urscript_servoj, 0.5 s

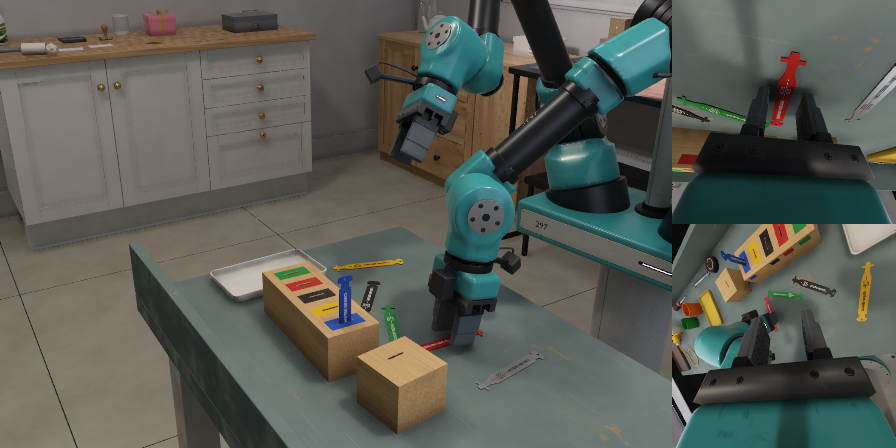R joints -22 30 112 -78 21 -68, 683 -44 237, 62 14 -77, -30 -87 -40, 42. L joints -12 52 88 -33 38 25, 740 130 20, 16 -3 -99, 18 98 0, 36. Camera 1417 755 571, -55 -74 -39, -80 60 -1
servoj([-0.3875, 0.5217, 1.9499, -1.3633, 0.3707, -1.1820]) # right
rq_move(142) # right
servoj([-0.2079, 0.9122, 1.5389, -0.5697, 0.6692, 0.4443]) # left
rq_move(158) # left

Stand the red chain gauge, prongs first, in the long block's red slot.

servoj([-0.3874, 0.5224, 1.9491, -1.3620, 0.3707, -1.1834]) # right
servoj([-0.2037, 0.9222, 1.5433, -0.5844, 0.6548, 0.4569]) # left
rq_move(255) # left
